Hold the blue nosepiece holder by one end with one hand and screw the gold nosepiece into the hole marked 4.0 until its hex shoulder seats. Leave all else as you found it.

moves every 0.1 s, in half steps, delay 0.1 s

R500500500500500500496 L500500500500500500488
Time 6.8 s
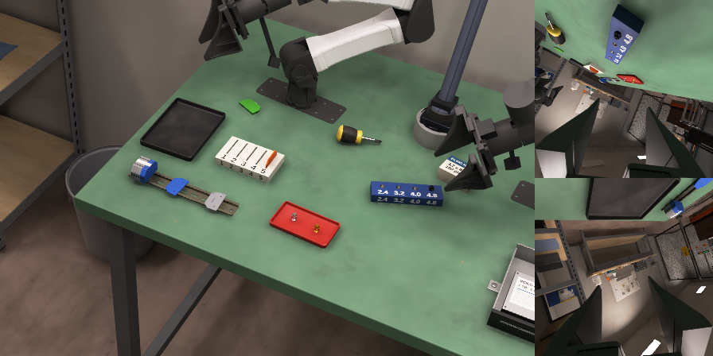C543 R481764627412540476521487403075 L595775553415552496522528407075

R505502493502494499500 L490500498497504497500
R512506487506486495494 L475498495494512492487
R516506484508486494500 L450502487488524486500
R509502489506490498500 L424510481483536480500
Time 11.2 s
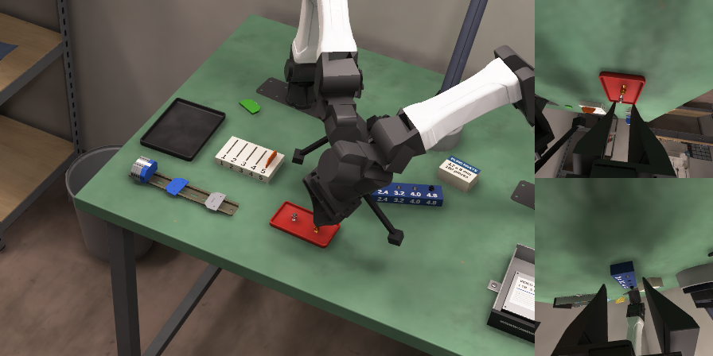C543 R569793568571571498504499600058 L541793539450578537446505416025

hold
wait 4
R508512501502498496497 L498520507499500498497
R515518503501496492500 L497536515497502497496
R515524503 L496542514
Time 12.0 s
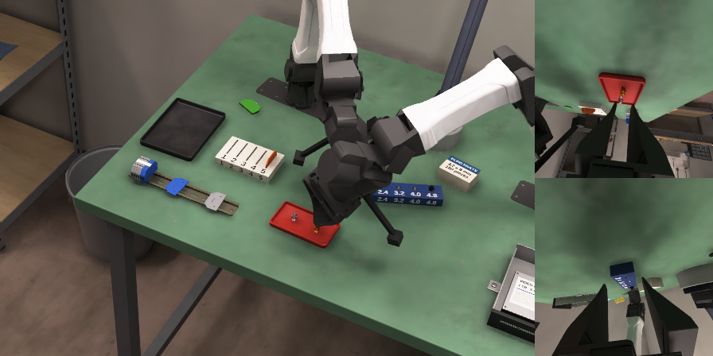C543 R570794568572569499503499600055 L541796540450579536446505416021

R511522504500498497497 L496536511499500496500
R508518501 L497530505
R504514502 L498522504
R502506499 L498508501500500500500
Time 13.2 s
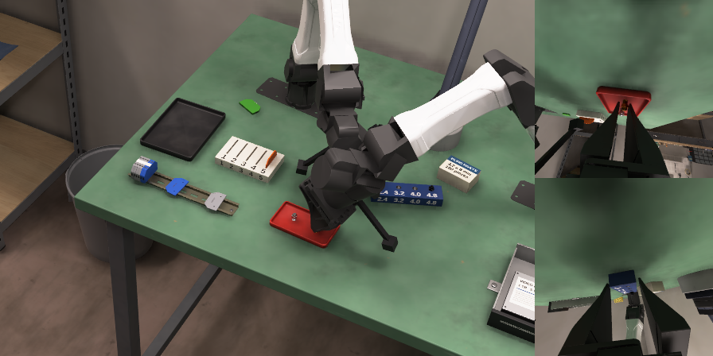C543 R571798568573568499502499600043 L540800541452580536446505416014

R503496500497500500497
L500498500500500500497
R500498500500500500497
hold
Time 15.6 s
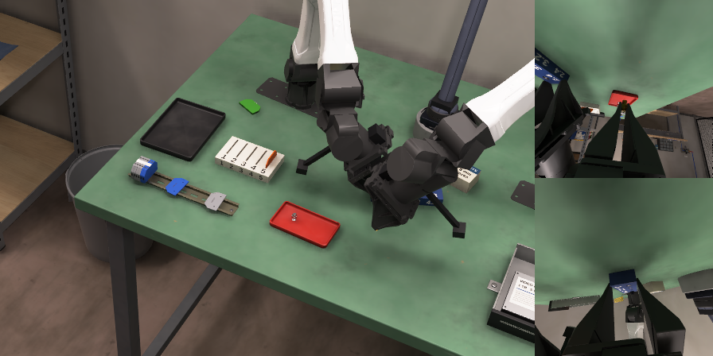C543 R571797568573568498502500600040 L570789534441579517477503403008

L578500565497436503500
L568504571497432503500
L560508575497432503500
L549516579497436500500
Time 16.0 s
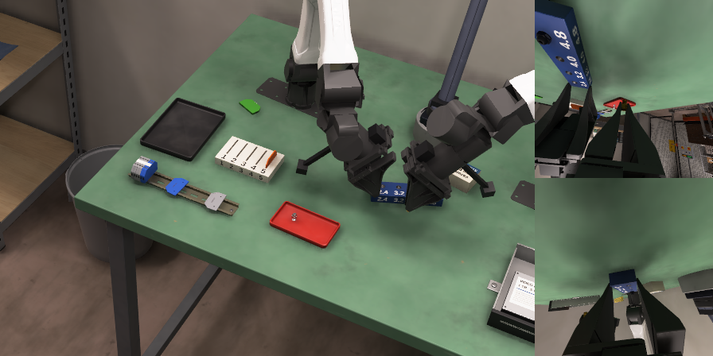C543 R571797568573568498502500600040 L586789550439578485525502403008

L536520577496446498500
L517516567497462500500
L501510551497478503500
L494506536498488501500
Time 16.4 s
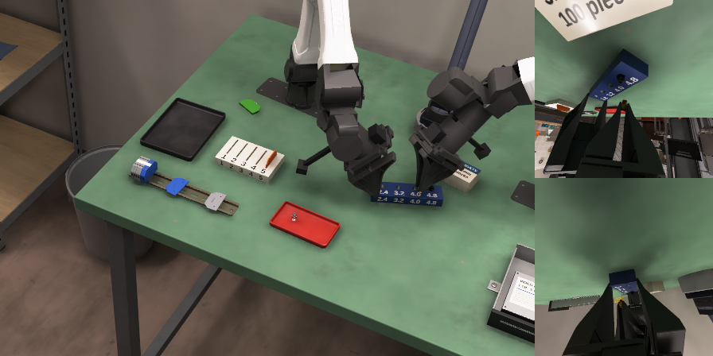C543 R571797568573568498502500600040 L590792562444577469549501413008

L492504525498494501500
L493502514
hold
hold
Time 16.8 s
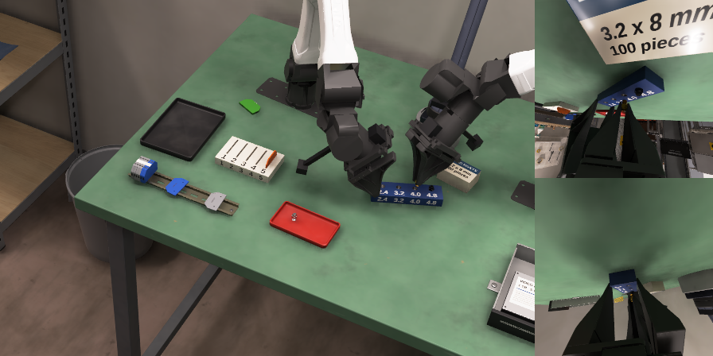C543 R571797568573568498502500600040 L589793566445576466552500415008

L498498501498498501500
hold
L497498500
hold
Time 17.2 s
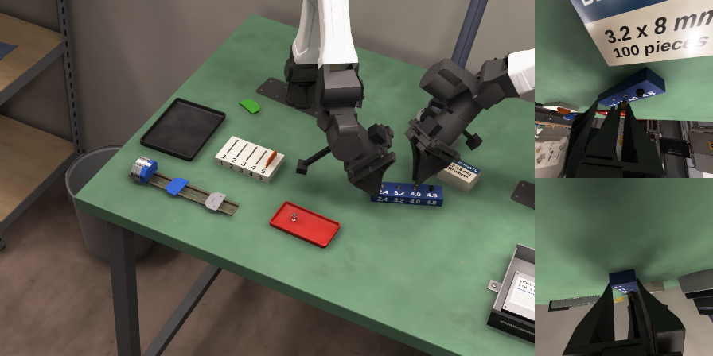C543 R571797568573568498502500600040 L589793566445576466553500415008

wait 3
L497506500498500501500
L497510500497500505500
L499512498
L502510499
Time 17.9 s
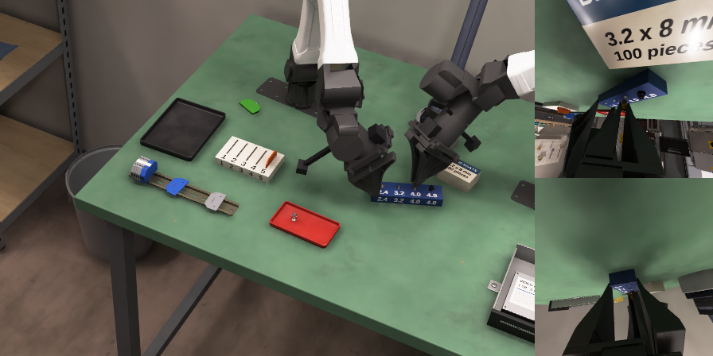C543 R571797568573568498502500600040 L588795567443575465553500415008

L500506500498498501500
L499506498
hold
hold
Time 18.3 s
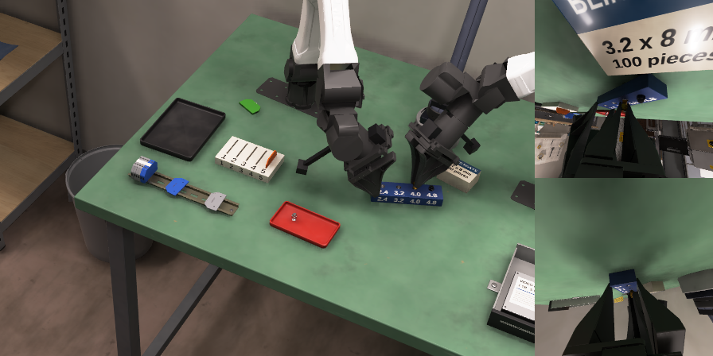C543 R571797568573568498502500600040 L588795566443574464553500415008

L500502503
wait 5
L498500501501500502500
L498498501
hold
L500502503
L501506502
L501508502502500499500
L503510500
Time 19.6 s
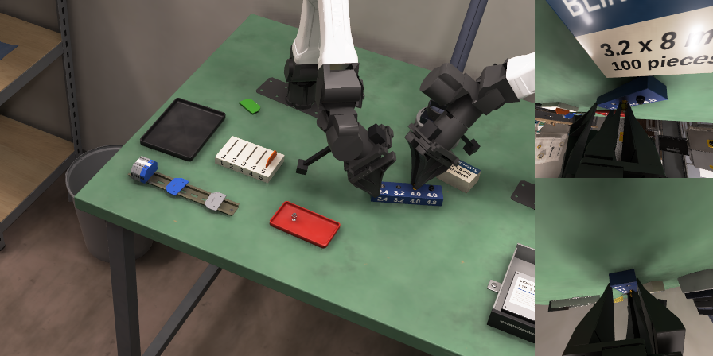C543 R571797568573568498502500600040 L588796566443574464553500415008

hold
hold
L503510503
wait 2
L501508502502524499500
L501504504503550497500
L501504507503570497500
L501506507503580497500
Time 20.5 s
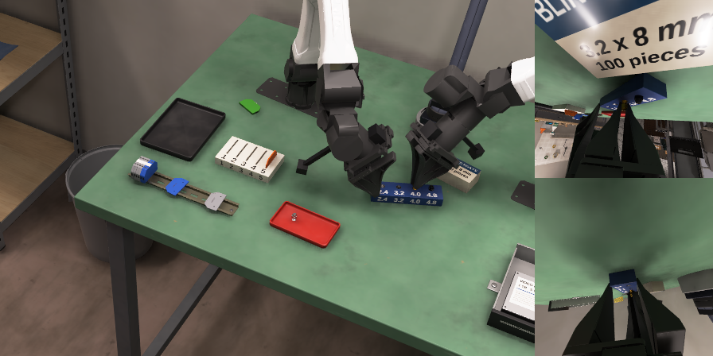C543 R571797568573568498502500600040 L588796566438575477535501406008

L504506507503586495500
L504508507502588493500
L504508507503588495500
L505506506503588495500
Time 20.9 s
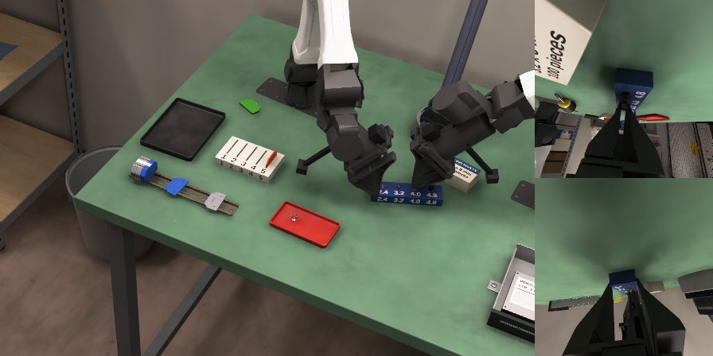C543 R571797568573568498502500600040 L589797568440577519472502404008

L507504505503588495500
L505504503503590495500
L507502502503590495500
L507502502503588495500
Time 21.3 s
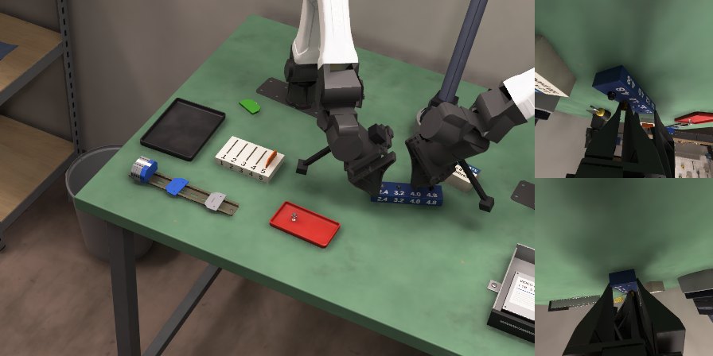C543 R571797568573568498502500600040 L590797568464578551422505437008

L506500500503584497500
L504500499503576497500
L503502500503560497500
L500502500500542497500
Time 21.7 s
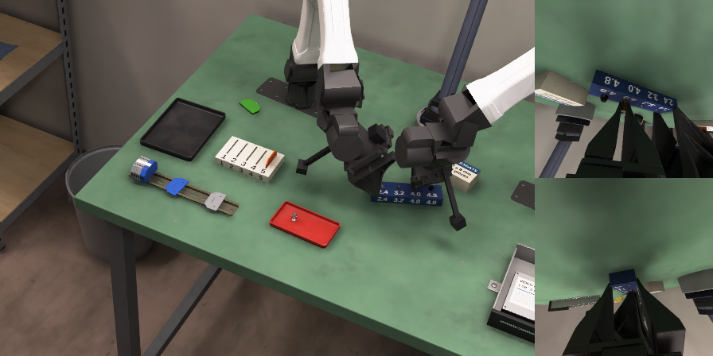C543 R571797568573568498502500600040 L591797568494578563402508480008

L499504498499522498500
hold
hold
hold
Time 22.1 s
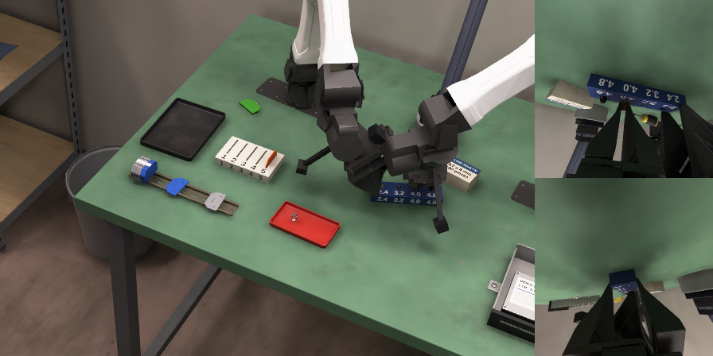C543 R571797568573568498502500600040 L592796569503577563401509493008

hold
L494506500498502501500
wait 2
L497504500498502501510
L496504498498502501509
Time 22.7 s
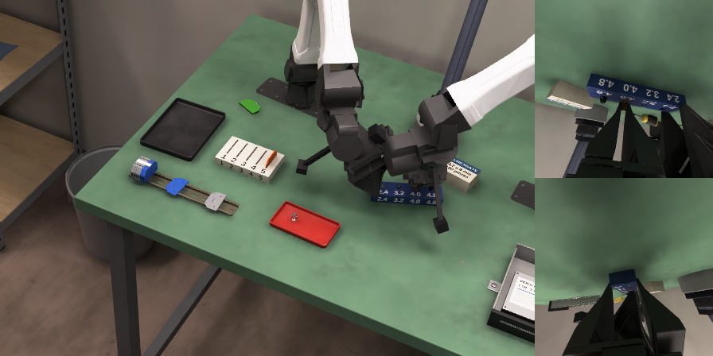C543 R571797568573568498502500600040 L592796569503577563401509493008

hold
hold
L494502502497484503500
L493496504497450505500
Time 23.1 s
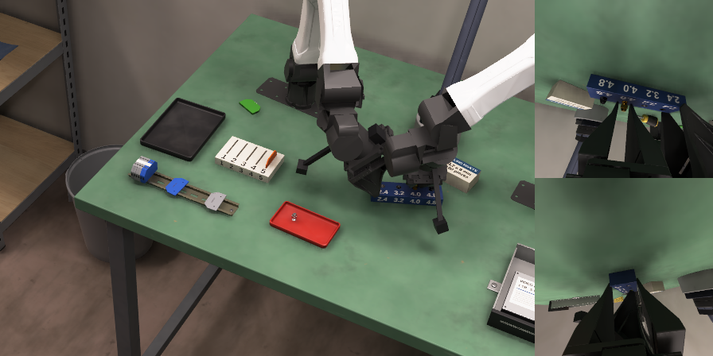C543 R571797568573568498502500600040 L592797569502577563401509492017

L493496504495416507500
L491496502495392507500
L489498496495382507500
L489498493495378507500
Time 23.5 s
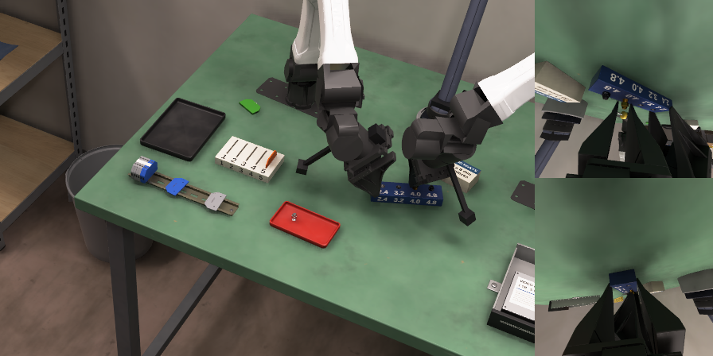C543 R571797568573568498502500600040 L590796569459578546429504430017

L492498494497376505500
L496498493498378504500
L498498491497380505500
L498498491495390504500
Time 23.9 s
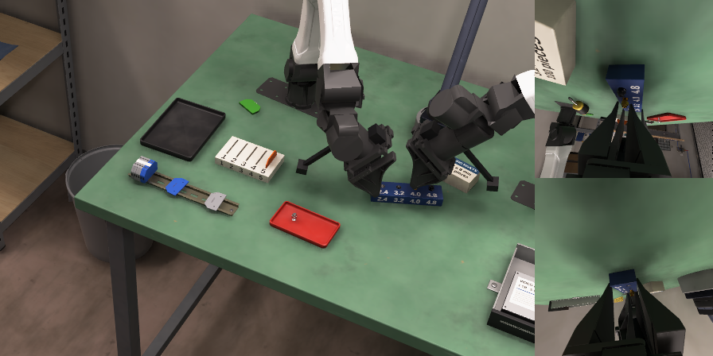C543 R571797568573568498502500600040 L588796568437577505494502400017

L499500493495408504500
L499498496497432503500
L499496498498460501482
L497496500498482501500
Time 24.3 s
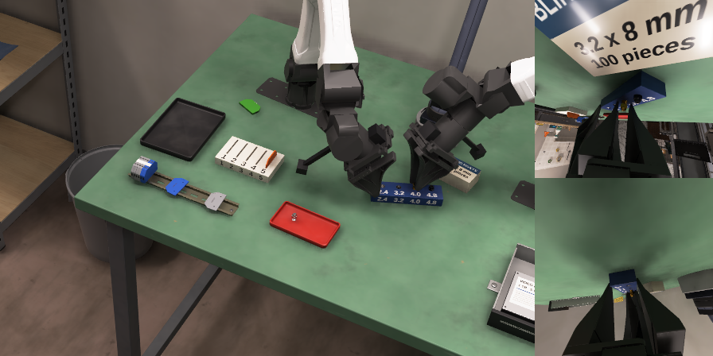C543 R571797568573568498502500600040 L588796566443576468549500413017

hold
L500500500500498500500
hold
hold
L500500503503532500500
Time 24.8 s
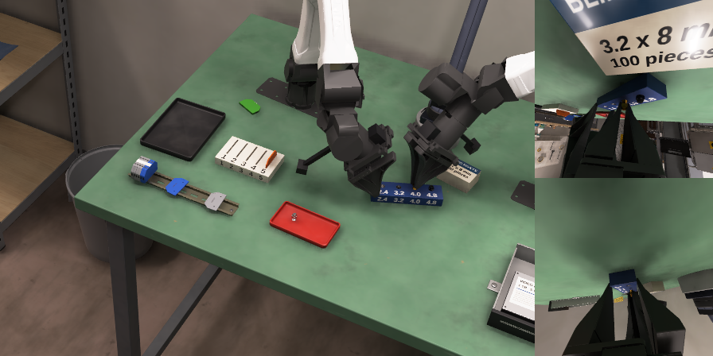C543 R571797568573568498502500600040 L588795566444575465552500415008

L500502503504568499500
L499502508504598499500
L501502510502612496500
L503504510503618495500
